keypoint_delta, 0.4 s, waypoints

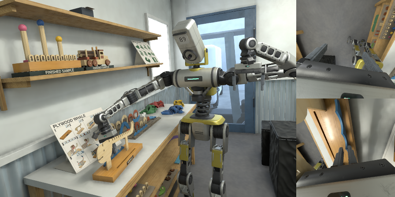R -243 489 1082, 29 95 -10, -90 31 32, 14. L 476 163 961, 0 100 0, -84 0 55, 110. Base. Camera 553, -2 18 98, 100 9 0

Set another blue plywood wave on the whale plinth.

R492468511512496497490503504 L500500500 B500500500
